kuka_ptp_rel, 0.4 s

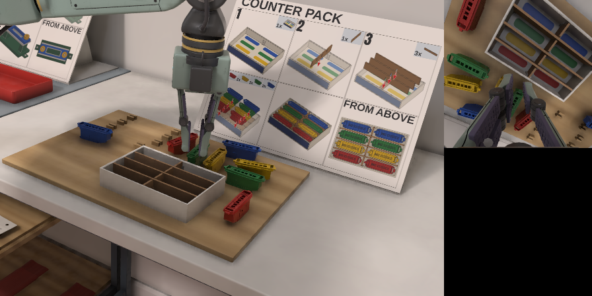R joints -32 101 78 100 -103 -100 83, 697 -159 895, -1 0 -100, -46 89 0, 15. Torso joints 582. Camera 44 -477 1236, 83 34 -43, 42 -90 10

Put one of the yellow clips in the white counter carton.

PTP_REL {A1 5.37, A2 -1.71, A3 1.21, A4 -8.52, A5 3.34, A6 -0.72, A7 26.07}
